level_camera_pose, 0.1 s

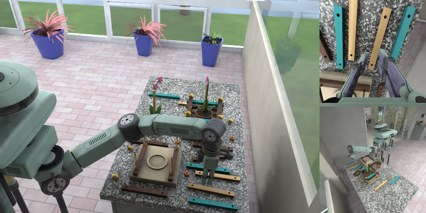R 188 893 741, -1 100 0, -2 0 -100, 29. Base. Camera 967, 0 59 81, 100 0 0
R547723435499600500498500400029 B500500500

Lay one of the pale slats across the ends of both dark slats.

R551725432500600500480500402029
